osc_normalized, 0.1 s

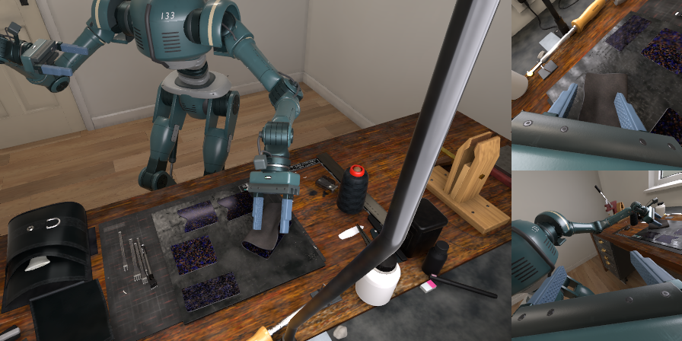R 393 -88 259, -34 93 -17, 94 33 -10, 110. L 616 578 51, 71 16 -68, -16 -91 -38, 64. Camera 1104 742 649, -71 -28 -64, -36 93 -2

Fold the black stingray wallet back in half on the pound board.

[0.000, 0.000, 0.000, 0.000, 0.000, 0.000, -1.00, -0.013, -0.011, 0.006, 0.062, 0.010, 0.111, -0.17]
